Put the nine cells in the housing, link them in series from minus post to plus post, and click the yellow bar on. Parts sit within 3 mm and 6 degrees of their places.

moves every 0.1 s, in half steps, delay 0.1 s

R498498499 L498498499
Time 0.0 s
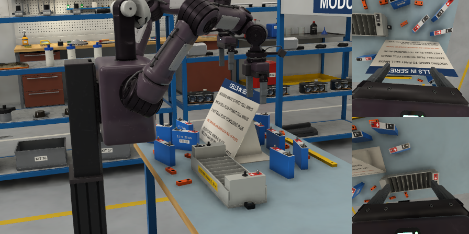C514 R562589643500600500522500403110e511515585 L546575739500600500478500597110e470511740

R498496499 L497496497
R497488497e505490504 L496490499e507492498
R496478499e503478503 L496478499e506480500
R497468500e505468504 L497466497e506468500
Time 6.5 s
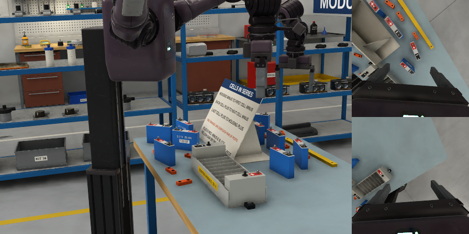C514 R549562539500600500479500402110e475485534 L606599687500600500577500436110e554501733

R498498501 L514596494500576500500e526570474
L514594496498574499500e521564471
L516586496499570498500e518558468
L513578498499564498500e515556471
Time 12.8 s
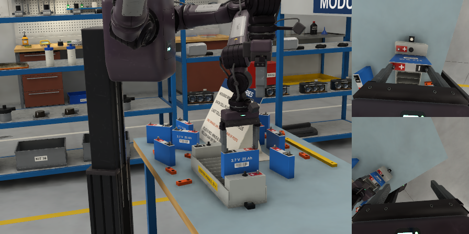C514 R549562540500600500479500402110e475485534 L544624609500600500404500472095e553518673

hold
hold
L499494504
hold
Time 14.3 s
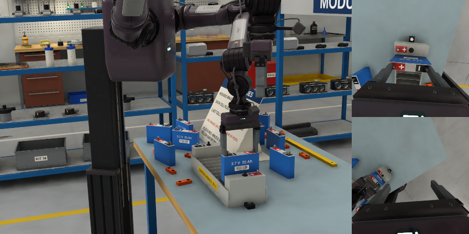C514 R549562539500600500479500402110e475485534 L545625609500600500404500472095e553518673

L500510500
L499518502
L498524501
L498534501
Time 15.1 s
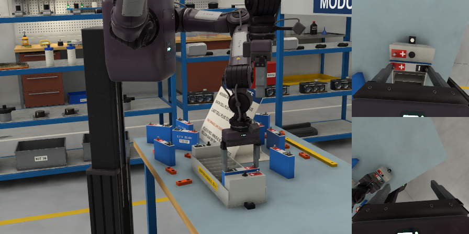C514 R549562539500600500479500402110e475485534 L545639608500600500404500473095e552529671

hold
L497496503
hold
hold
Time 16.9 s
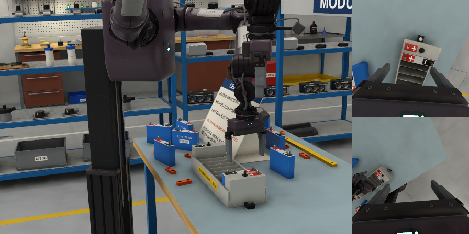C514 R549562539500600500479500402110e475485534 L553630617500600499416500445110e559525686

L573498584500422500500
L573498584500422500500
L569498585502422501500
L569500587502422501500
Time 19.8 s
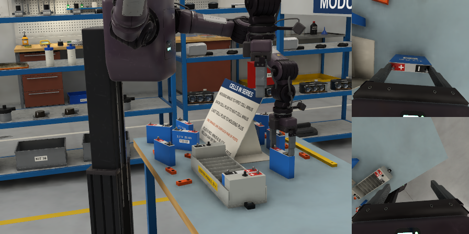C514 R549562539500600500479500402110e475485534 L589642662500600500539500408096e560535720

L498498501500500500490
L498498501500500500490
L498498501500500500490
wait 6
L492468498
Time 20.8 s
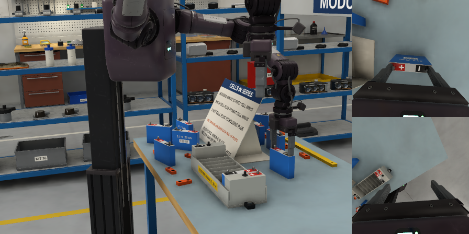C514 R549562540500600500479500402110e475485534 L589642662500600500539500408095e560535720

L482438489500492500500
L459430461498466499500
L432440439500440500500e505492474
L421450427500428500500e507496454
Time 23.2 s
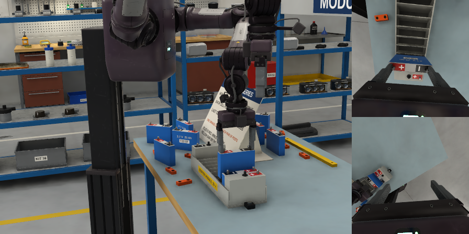C514 R549562540500600500479500402110e475485534 L543625616500600500596500527095e557523681

L498512499500498500500
L498520501
L497528503
L499538504
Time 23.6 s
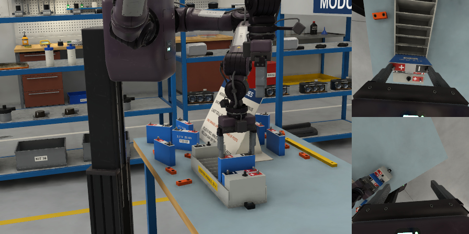C514 R549562539500600500479500402110e475485534 L543631616500600500596500528095e557527680

L497542503
L497534503
L497522503
L499508504
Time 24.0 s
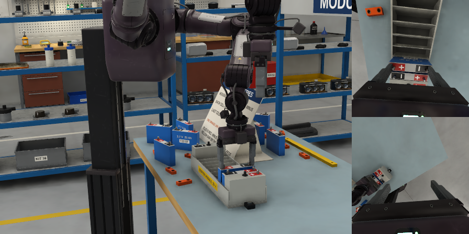C514 R549562539500600500479500402110e475485534 L542639616500600500596500528095e556532679

hold
hold
L499500502500500500515
hold
hold
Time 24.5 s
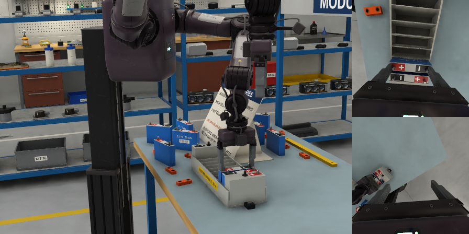C514 R549562540500600500479500402110e475485534 L542639616500600501596500528095e555532678

hold
hold
L497498503
L497484503e501486498
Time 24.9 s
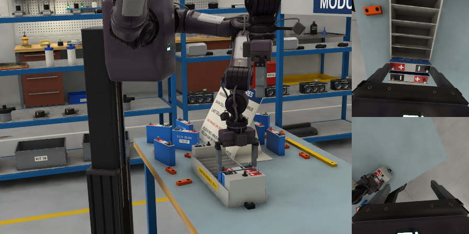C514 R549562539500600500479500402110e475485534 L543640616500600500596500528110e555533678

L497462503498500499500e505472504
L502454507498502499500
L510460517500506500500
L531474538500516500500
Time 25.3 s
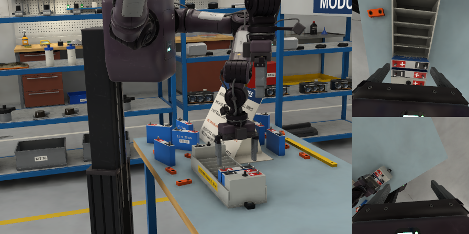C514 R549562539500600500479500402110e475486534 L543632617500600500596500527110e557526681

L554490566500528500500
L572498588500538500500
L578498596500542500500e514466573
L578498596500544500500e509464569
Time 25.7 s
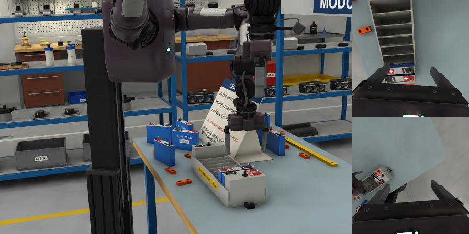C514 R549562540500600500479500402110e475485534 L556630632500600500600500504110e561520697

L577498593500544500500e504468566
L577498593500544500500
L579498594500544500500e499494568
L581498594500544500500e497508576
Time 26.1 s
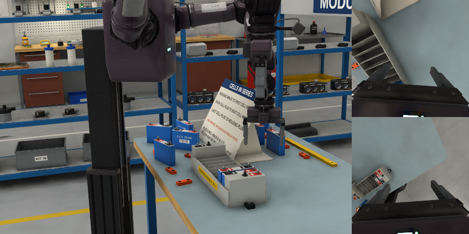C514 R549562539500600500479500402110e475486534 L574630652500600500595500470110e562515713

L578500598500544500500e494518571
L575500601501544498500e490516564
L565500606501544498500e487516561
L549498612500544500500e482516570
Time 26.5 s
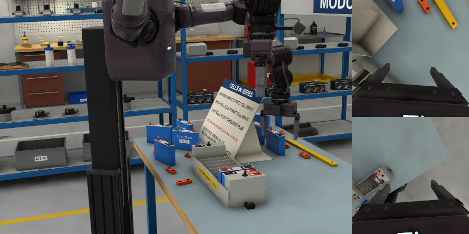C514 R549562540500600500479500402110e475486534 L593630677500600500578500437110e559518728

L534498618500544500500e476514574
L519500622501544498500e470512575
L502500623501544498500e461512576
L493498619500542500500e459508569
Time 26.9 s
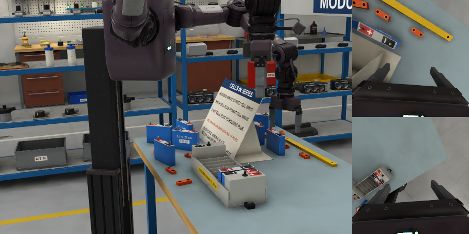C514 R549562540500600500479500402110e475485533 L598630700500600500556500417110e551520746

L487498611500540500500e457510562
L489496588500534500500e465506548
L489500566500524500500e476500531
L495500540500514500500
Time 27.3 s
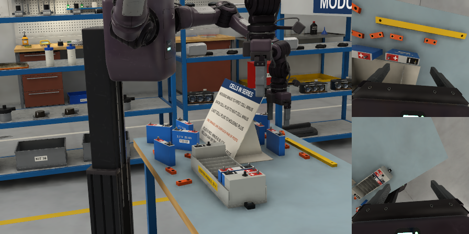C514 R549561540500600500479500402110e475485534 L596630722500600500531500405110e543521758

L497498518
L497498503
L498498501
hold
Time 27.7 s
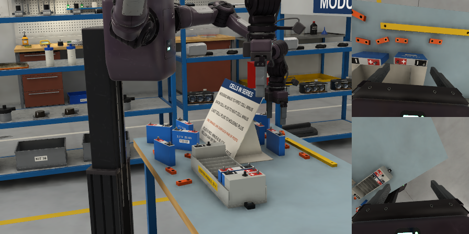C514 R549562540500600500479500402110e475485534 L596630726499600500527500404110e542521759

hold
hold
hold
hold
L497498495
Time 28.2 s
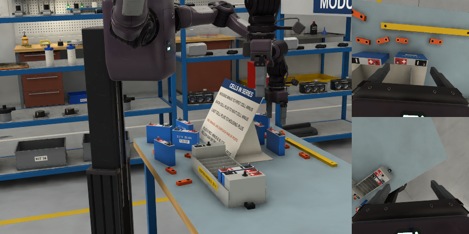C514 R549562540500600500479500402110e475485534 L596630726499600500527500404110e542521759

hold
L496500499500502500500
hold
hold
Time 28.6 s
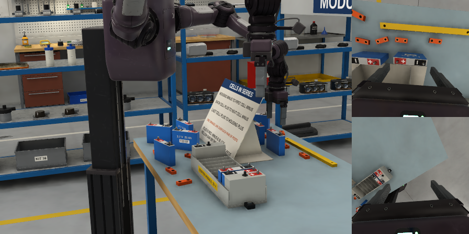C514 R549562540500600500479500402110e475485534 L596630725499600500527500404110e542521759

L496520501501500498500
L494542500
L496548499
L498540499501502498500e510530488
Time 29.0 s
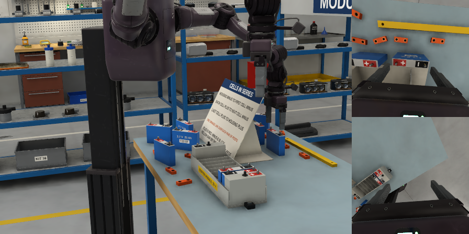C514 R549562540500600500479500402110e475485534 L595638725500600500527500404110e543524757

L498526501e506528493
L498512501
hold
hold
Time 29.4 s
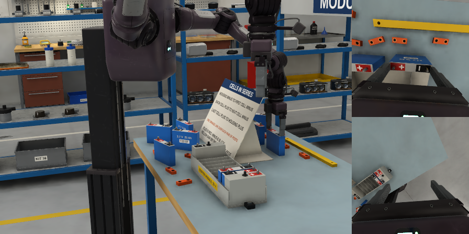C514 R549562540500600500479500402110e475485534 L595642725500600500526500403110e543527757

L498498501500500500460
L498498499500500500460
L498498499500500500460
hold
hold
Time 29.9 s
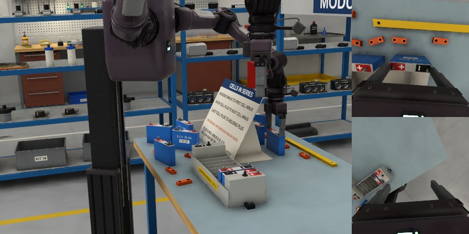C514 R549562540500600500479500402110e475485534 L595642725500600500526500403107e544527757

L498498501500500500460
L498498501500500500490
L498498501500500500490
L498498501500500500490
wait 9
L498466493
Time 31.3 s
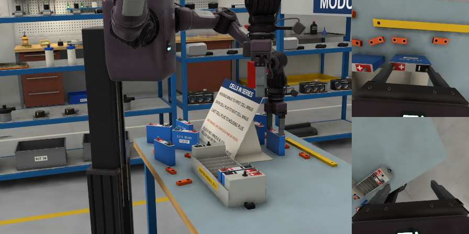C514 R549562540500600500479500402110e475485534 L595642725500600500526500403095e544527757

L500438477500506500500
L508438436499522498500
L509452398500536500500
L511464378500542500500e552484430
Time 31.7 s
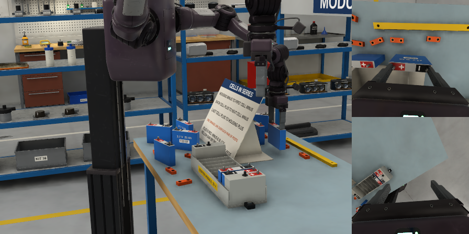C514 R549561541500600500479500402110e475485534 L596631713500600500511500401095e547523753

L510470374498544499500e550484423
L493474379500544500500
L478472383501544498500
L457472390499546498500
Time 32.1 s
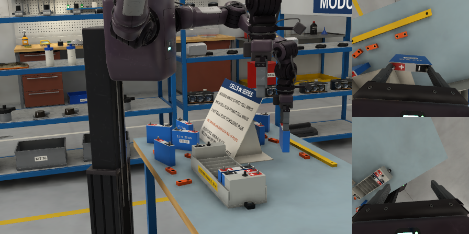C514 R549562539500600500479500402110e475485533 L597627689500600501481501402095e556520738

L440472399498544499500
L425474405498544501500
L419476412500544500500e516484446
L413476419500544500500e514484439
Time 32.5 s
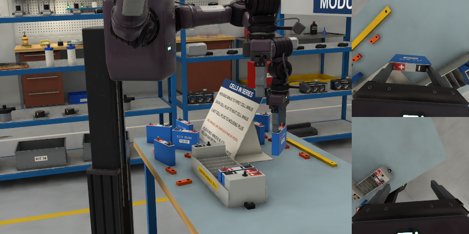C514 R549562540500600500479500402110e475485533 L583622666500600500449500414095e560518727

L411476418500544500500e512486439
L411476420500544500500e509488432
L411474418498544501500
L411476420498544501500
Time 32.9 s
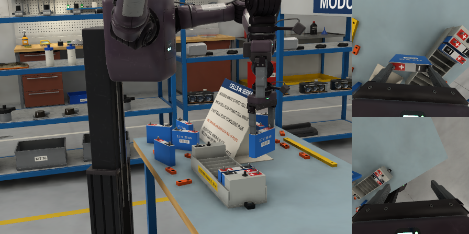C514 R549562539500600500479500402110e475486534 L564617648501600500423501437095e562515712

L412478422500544500500
L419482428500540500500
L428492433498534499500
L447512453500522500500
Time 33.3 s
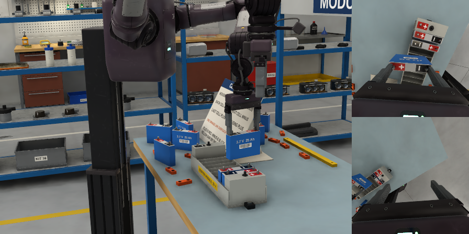C514 R549562539500600500479500402110e475485534 L546614630500600500407500464095e560514694

L466528473500512500500
L484536489
L492536498
L497524503
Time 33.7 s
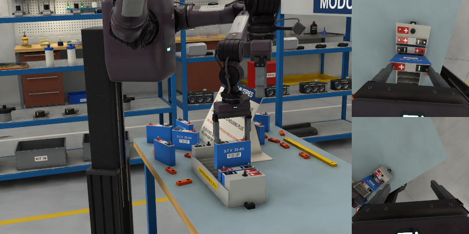C514 R549562539500600500479500402110e475485534 L540621624501600500404500472095e559520687

L498506501
hold
hold
hold
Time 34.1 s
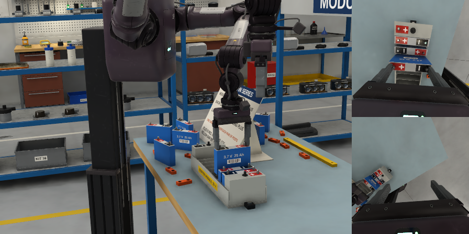C514 R549562540500600500479500402110e475485534 L540624624500600500404500472095e559521687

L499496504
hold
hold
hold
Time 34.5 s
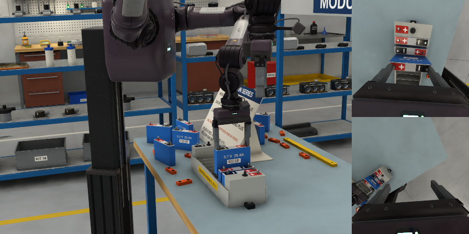C514 R549562539500600500479500402110e475485534 L540624624500600500404500472095e559521687

L499496504
hold
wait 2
L498502506500502500500
L498508506
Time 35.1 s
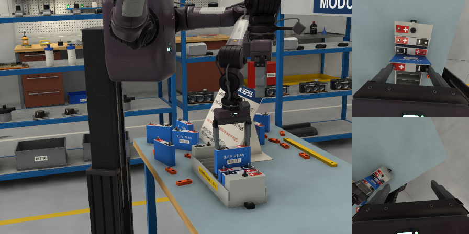C514 R549562539500600500479500402110e475485534 L540625625500600500404500472095e559521687

L499514504500502500500
L497518503
L497524503
L499530502
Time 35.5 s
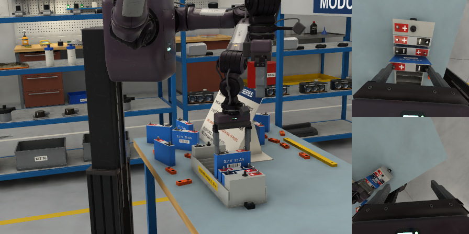C514 R549562539500600500479500402110e475485534 L540631625500600500404500473095e559524686

L499536504
L497538503
L497528503e495516488
L497516503e496506491
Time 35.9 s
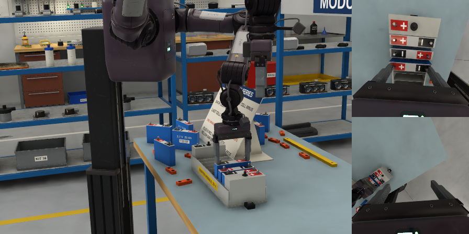C514 R549562539500600500479500402110e475485534 L540638625500600500404500473095e558529685

L499506504
hold
hold
L497500503500500500515
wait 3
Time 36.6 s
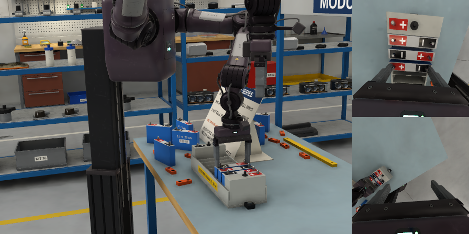C514 R549562540500600500479500402110e475485534 L540639625500600500404500473095e558529684

hold
hold
L499486502
L499462502
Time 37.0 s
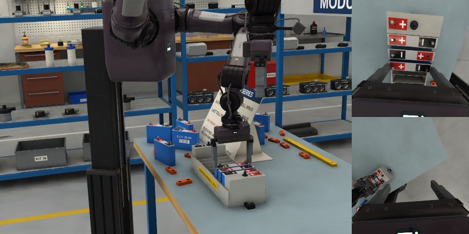C514 R549562539500600500479500402110e475485534 L540639625500600500404500473110e558529684

L504452507
L511460514499496502500
L528474531499488502500
L556488558500478500500
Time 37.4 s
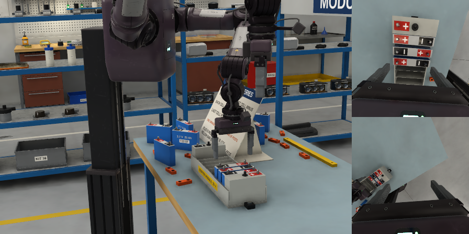C514 R549562539500600500479500402110e475485534 L542631627499600500404499471110e560524690

L576496576500472500500
L582500582500468500500
L584500585500468500500
L584498585500468500500
